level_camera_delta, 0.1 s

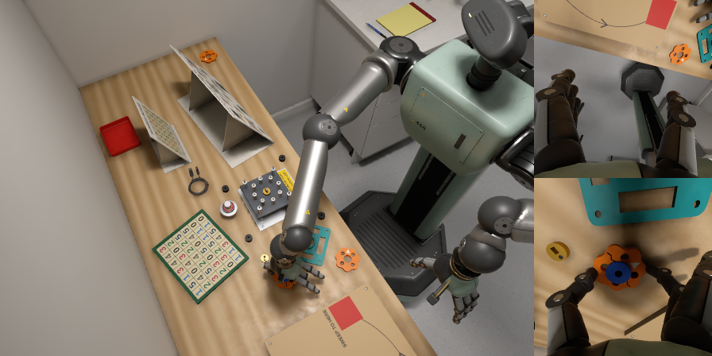R 17 1204 368, 3 100 0, 95 -3 -30, 70, tips 0 -47 145, 23 104 128, 0 41 147, -23 100 131. L 370 944 257, 0 100 0, -61 0 80, 126, tips 0 76 145, 23 -74 147, 0 -74 147, -23 -74 147. Base. Camera 1222, -3 86 51, 100 4 0

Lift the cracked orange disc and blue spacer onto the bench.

R500502500500499499485t500505500i500500500m500491499r500500500 L499500499500500500500 B500500500
